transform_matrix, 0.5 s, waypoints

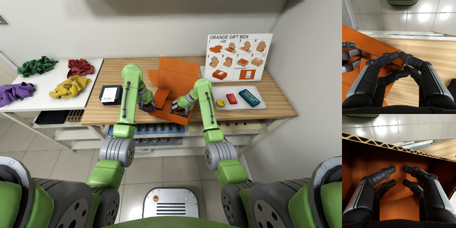R 564 -27 902, 5 48 -88, 7 88 48, 14, tips 19 -14 146, 18 16 146, -18 16 147, -18 -15 147. L 553 122 955, 4 -15 -99, -3 99 -15, 0, tips 18 6 147, 18 -7 146, -18 15 130, -18 19 147. Base. Head 0 56. Camera 98 1 1569, 56 0 -83, 0 -100 0
right matrix: -0.996 0.071 0.050 0.564 0.086 0.875 0.475 -0.027 -0.010 0.478 -0.878 0.902; gripper: 0.014; thumb: 0.019 -0.014 0.146; index: 0.018 0.016 0.146; middle: -0.018 0.016 0.147; ring: -0.018 -0.015 0.147
left matrix: -0.998 -0.034 0.043 0.553 -0.040 0.988 -0.148 0.122 -0.038 -0.150 -0.988 0.955; gripper: 0.000; thumb: 0.018 0.006 0.147; index: 0.018 -0.007 0.146; middle: -0.018 0.015 0.130; ring: -0.018 0.019 0.147
base: 0.000 0.000 0.000
head: 0.001 0.977

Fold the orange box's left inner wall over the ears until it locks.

right matrix: -0.996 0.073 0.044 0.563 0.085 0.879 0.469 -0.028 -0.005 0.471 -0.882 0.891; gripper: 0.034; thumb: 0.019 -0.034 0.150; index: 0.018 0.016 0.147; ring: -0.018 -0.029 0.149
left matrix: -0.999 -0.039 0.020 0.549 -0.043 0.937 -0.345 0.124 -0.005 -0.346 -0.938 0.938; thumb: 0.018 0.002 0.144; index: 0.018 -0.004 0.145; middle: -0.018 -0.004 0.145; ring: -0.018 0.011 0.144
